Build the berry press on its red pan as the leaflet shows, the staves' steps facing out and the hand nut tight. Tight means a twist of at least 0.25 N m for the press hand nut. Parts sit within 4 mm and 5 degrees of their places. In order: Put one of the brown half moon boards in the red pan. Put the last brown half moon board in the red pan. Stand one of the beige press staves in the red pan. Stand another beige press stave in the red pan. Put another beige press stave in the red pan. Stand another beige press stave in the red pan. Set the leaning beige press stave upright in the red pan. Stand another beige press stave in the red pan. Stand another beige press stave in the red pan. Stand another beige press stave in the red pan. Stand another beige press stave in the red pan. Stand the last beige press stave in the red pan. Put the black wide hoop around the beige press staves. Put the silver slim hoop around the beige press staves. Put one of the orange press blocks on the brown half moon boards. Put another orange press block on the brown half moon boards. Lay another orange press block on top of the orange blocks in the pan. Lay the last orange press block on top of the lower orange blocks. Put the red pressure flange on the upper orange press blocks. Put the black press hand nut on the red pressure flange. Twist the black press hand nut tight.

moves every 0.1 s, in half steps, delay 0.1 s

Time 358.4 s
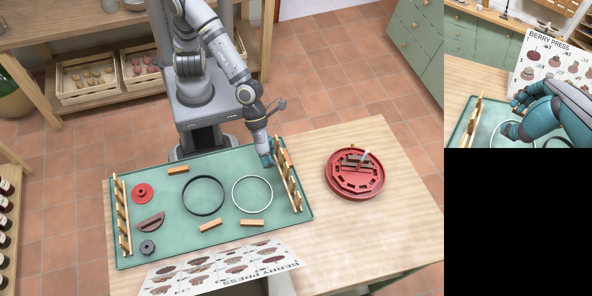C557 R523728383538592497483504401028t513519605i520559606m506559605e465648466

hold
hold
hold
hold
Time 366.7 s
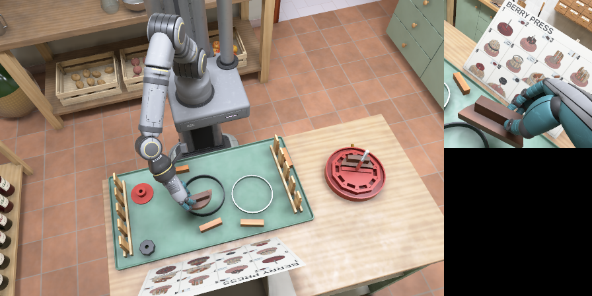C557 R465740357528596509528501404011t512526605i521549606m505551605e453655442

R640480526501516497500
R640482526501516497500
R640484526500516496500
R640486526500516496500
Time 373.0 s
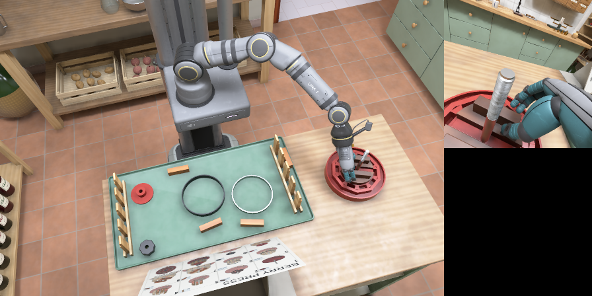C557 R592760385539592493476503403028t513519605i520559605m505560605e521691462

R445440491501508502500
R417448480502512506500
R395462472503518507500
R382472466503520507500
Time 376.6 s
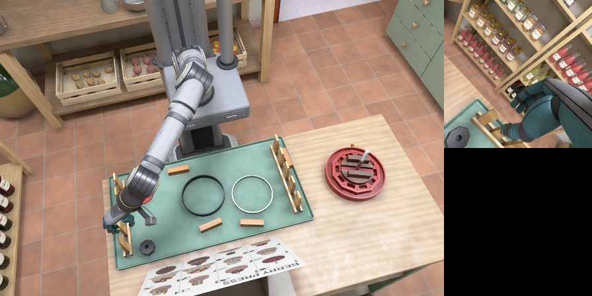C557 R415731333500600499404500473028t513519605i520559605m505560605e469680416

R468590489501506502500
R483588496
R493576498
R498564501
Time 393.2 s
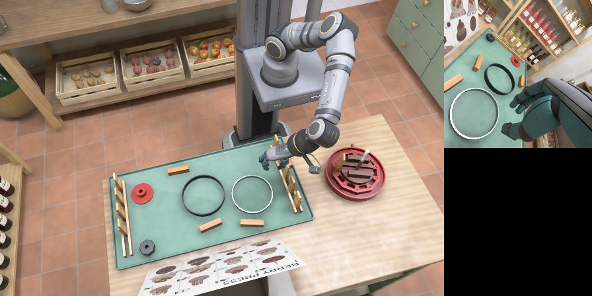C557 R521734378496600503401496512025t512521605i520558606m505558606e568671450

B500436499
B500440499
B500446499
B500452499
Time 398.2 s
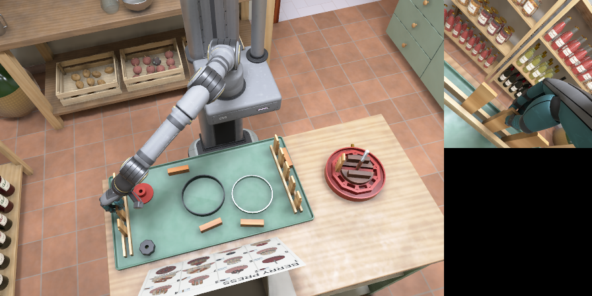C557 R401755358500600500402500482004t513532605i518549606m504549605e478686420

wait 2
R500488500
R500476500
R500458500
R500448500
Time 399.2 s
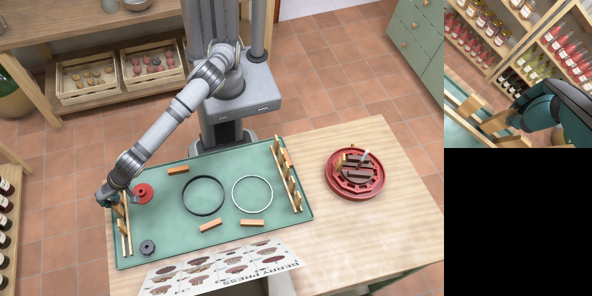C557 R401745358500600500402500482004t513533605i518549605m504549605e478682422

hold
hold
hold
R516488502500496500500
R536478504500492500500
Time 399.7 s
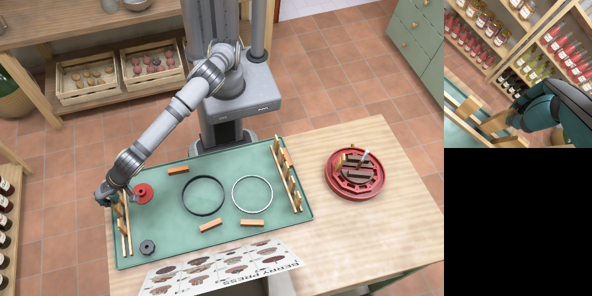C557 R401744358500600500402500482004t513533605i518549605m504549605e478682423

R569468506500486500500
R597466508500480500500
R618468511500474500500
R631472512502472499500
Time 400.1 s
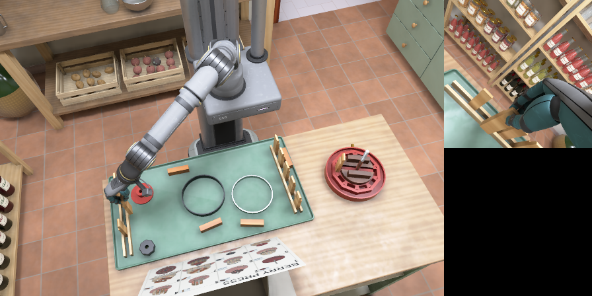C557 R412739358500600499404500474004t513533605i518549605m504549605e484675426

R635474512502470499500
R640474513502468499500
R642476514502468499500
R642476514502468499500
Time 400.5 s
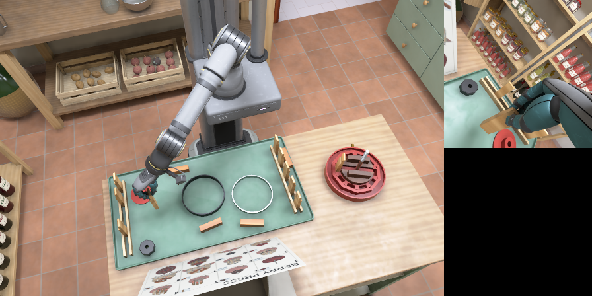C557 R435735361499600500410499457004t513533605i518549605m504549605e496664436

R644478513502468499500
R644478511500468500500
R644478511500468500500
R642478514500468500500
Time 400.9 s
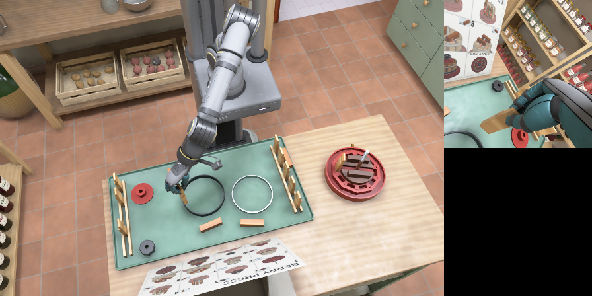C557 R458731363499600499419499441004t513533605i518549605m504549605e504657448

R642480514502468499500e518480557
R642480514502468499500e514484553
R644482513503468501500e509488546
R644482511500468500500e504490539
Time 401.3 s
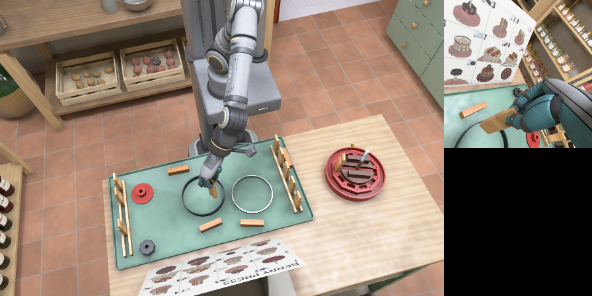C557 R482728365499600500431499428004t513533605i518549605m504549605e507653458

R644482513500468500500
R642484514500468500500
R642484514500468500500
R642486512502468499500
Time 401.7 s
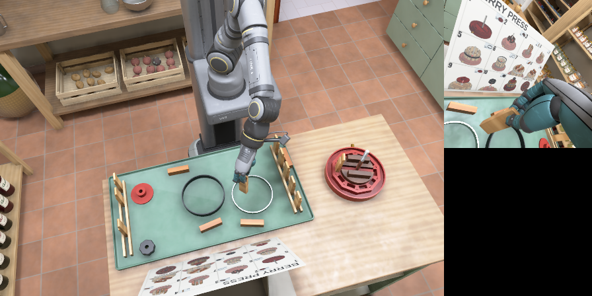C557 R506725367498600499445498416004t513533605i518549605m504549605e508652464

R644486511502468499500
R644488513500468500500
R644490513500466500500
R644492513500466500500
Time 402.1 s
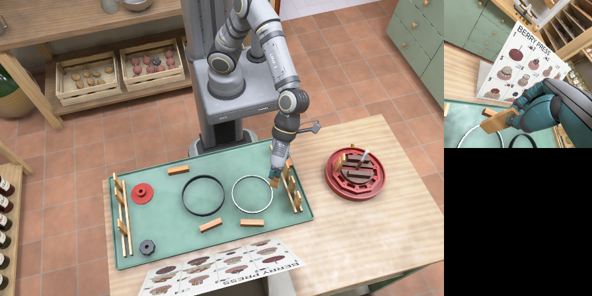C557 R529723369498600499461498408004t513533605i518549605m504549605e511653465

R644494513499468498500
R644498513499468498500
R644500513499468498500
R644504511500466500500
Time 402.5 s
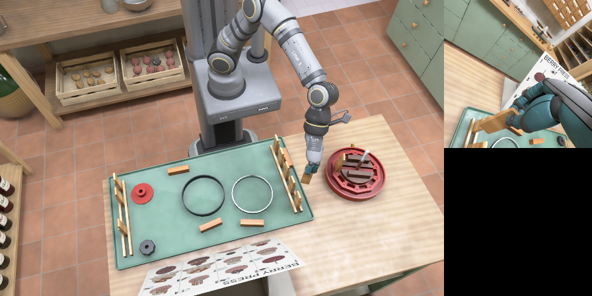C557 R553722371498600499479498402004t513533605i518549605m504549605e518656465

R644506511500466500500
R642510512500468500500
R640516513499468498500
R640524513499468498500
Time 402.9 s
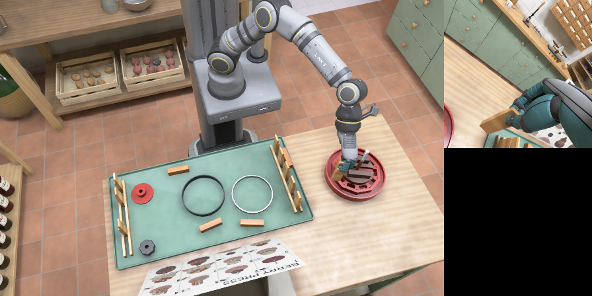C557 R577723374498600498497498400004t513533605i518549605m504549605e527662462

R628540511499470498500
R615554510499474498500
R582572507499480498500
R551580504499488498500
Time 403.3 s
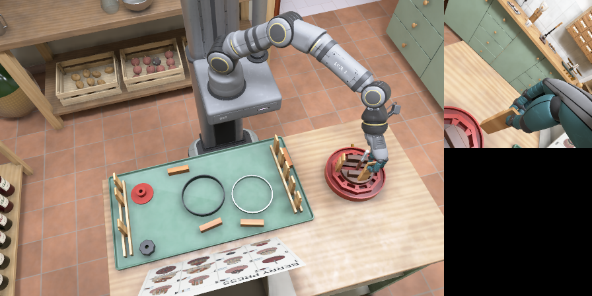C557 R598730376498600498513498401004t513533605i518549605m504549605e536672457

R523576504
R508562503
R501540504
hold
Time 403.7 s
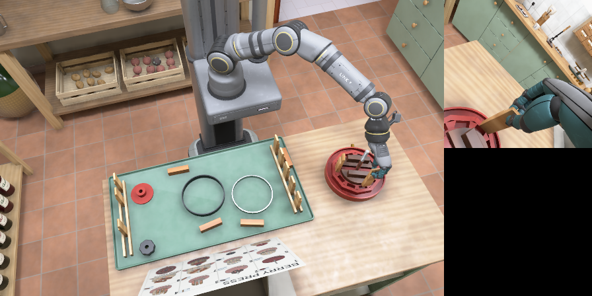C557 R603742376498600498517498402004t512533605i518549605m504549605e540678455

hold
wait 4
R497498497
R495498498
hold
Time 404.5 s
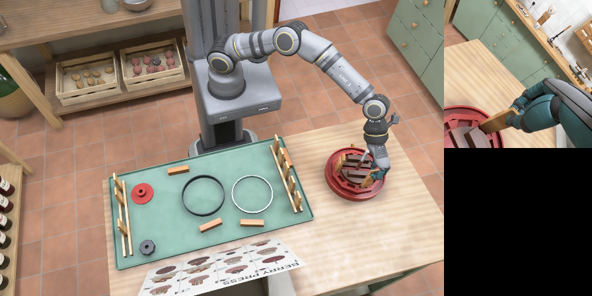C557 R603743377499600497517498402004t512533605i518549605m504549605e541678456

hold
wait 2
R498498501500502500500
R498500501500504500500
R496500501500506500500
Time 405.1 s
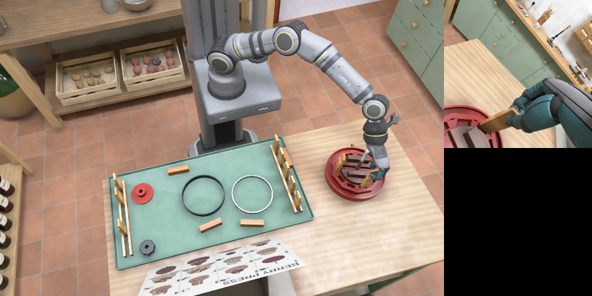C557 R603743376499600497517498401004t512533605i518549605m504549605e540678456

R496502501499506498500
R496502501499506498500
R496504501499506498500
R498506501
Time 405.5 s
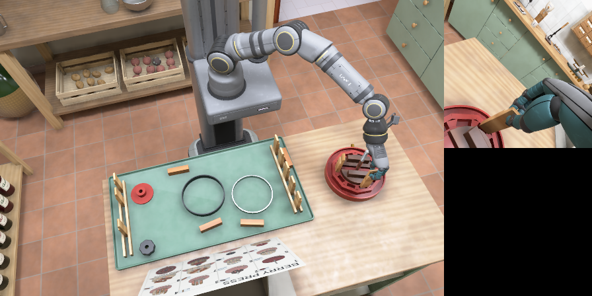C557 R602744377499600497514497401004t512533605i518549605m504549605e541678456

R498510501
R498512501
R497514499
R497516499
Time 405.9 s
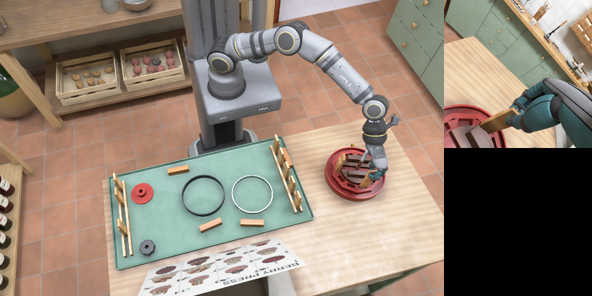C557 R602745377500600497512497401004t512533605i518549605m504549605e541679457

R497522499
R497528499
R497530499
R497522499
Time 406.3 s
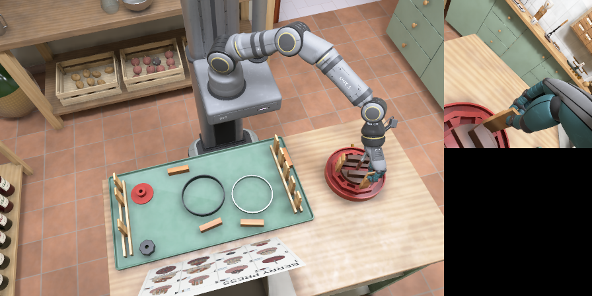C557 R602749377500600497512497401004t512533605i518549605m504549605e542680457

hold
hold
hold
Rt500502499i500497499m500497499
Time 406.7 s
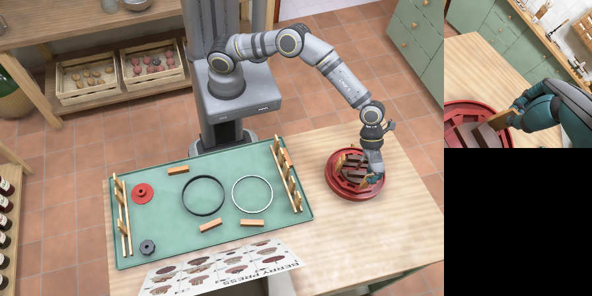C557 R602751377500600497512497401004t512533605i518549605m504549605e543681456

Rt500499500i500499500m500499500
Ri500501500m500501500
Rt500499500i500502500m500502500
Rt500499500i500503500m500503500
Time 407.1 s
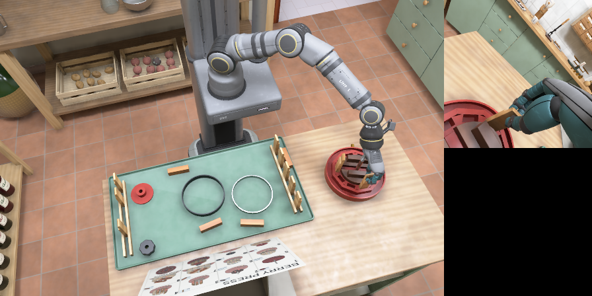C557 R602752377500600497512497401007t512531605i518550605m504550606e543681456

R500496500t500498500i499503500m500503500
R500482500t500491500i500508500m500508500
R496464500t501490500i501507500m501507500
R477450496502506499500i502504500m501504500
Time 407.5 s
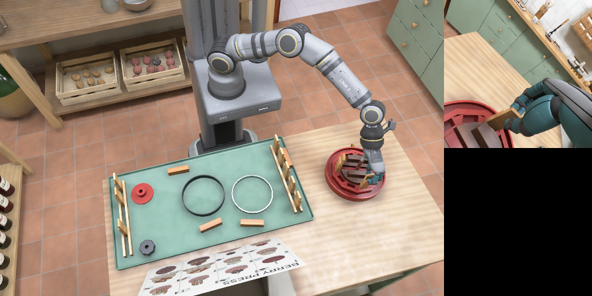C557 R602750377500600497512497401018t512526605i517555605m504556606e543681456

R451446491502510499500i502501500
R419452484501518497500
R392464481501522497500
R374474480501526497500
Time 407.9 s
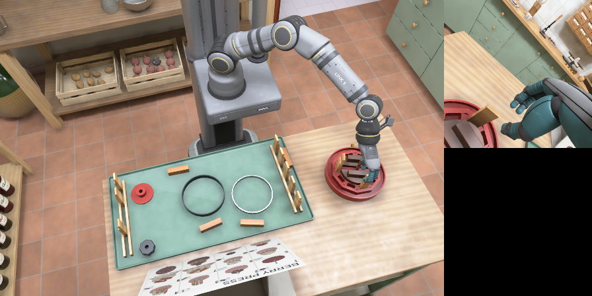C557 R594742375500600498506497400025t513520605i520558605m505558606e539675458

R365480479501528497500e461450521
R361482478501530497500
R358484477501530497500
R356486476500530496500
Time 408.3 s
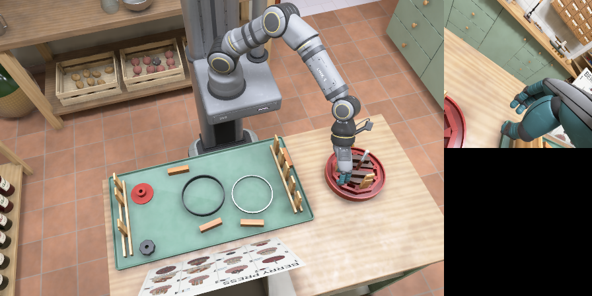C557 R573739372502600498490498401026t513520605i520558605m505558606e532666461

R356486476500530496500
R356486476499530498500
R356486476499530498500
R356486476499532498500
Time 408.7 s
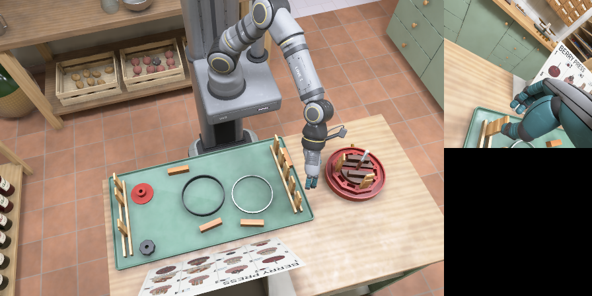C557 R549737368504600497473498404026t513520605i520558605m505558606e525660462

R354486477499532496500
R356486476501530497500
R356486476499530498500
R356486476499530498500
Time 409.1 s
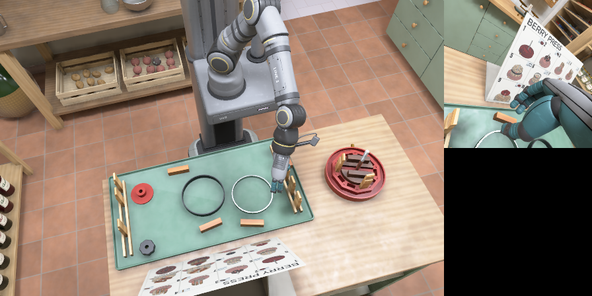C557 R526735364505600496457499410026t513520605i520558605m505558606e518657461

R357486478499530496500
R357486478499530496500
R356486476499530496500
R356486476499530498500
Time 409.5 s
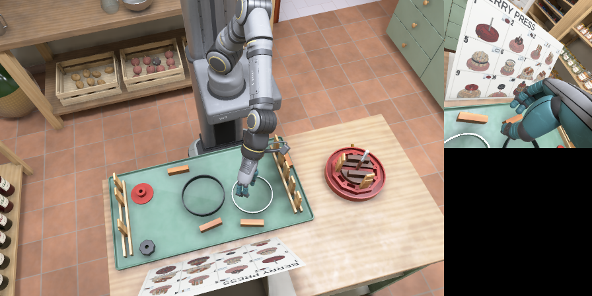C557 R503732360506600494442499418026t513520605i520558605m505558606e512655459

R356486476497532497500
R357488478497532497500
R358486477497530497500
R358486477497530499500
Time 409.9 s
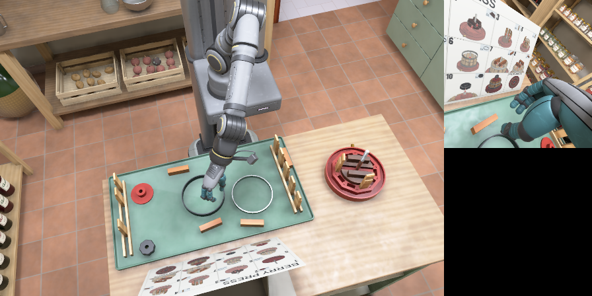C557 R479730357507599492429499430026t513520605i520558605m505558606e508656453

R356486476497530499500
R356486476497530499500
R357488478497530499500
R358486477497530497500
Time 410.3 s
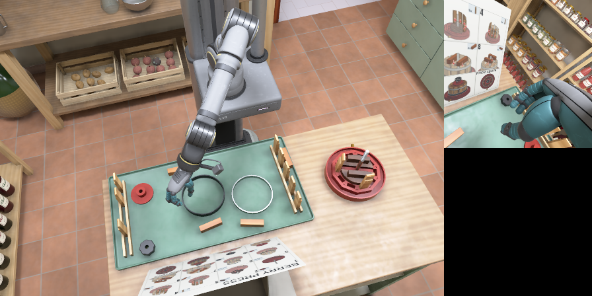C557 R456728353507599490418500443026t513520605i520558605m505558606e503658445

R358488477497530497500
R358492477496530500500
R363500478496530500500
R368512480496528500500
